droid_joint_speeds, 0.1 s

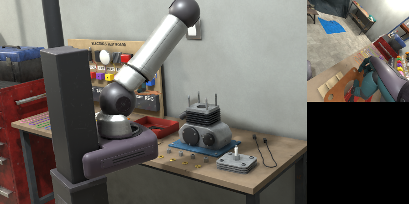R joints 9 45 70 100 -7 52 -75, 317 355 1023, 0 0 -100, -62 78 0, 15, tips 17 25 107, 17 66 108, 6 45 64, -11 43 57, -22 41 51. Torso joints 697. Base. Camera -523 -1169 1451, 50 82 -26, 84 -54 -7

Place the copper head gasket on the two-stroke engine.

[0.36, 0.14, -0.03, -0.23, -0.07, 0.39, -0.35, 1.00, 0.000, 0.000, 0.000, 0.000, 0.000, 0.000, 0.000, 0.000, 0.000, 0.000, 0.000, 0.000, 0.000, 0.000, 0.000, 0.000, 0.000, 0.000, 0.00]
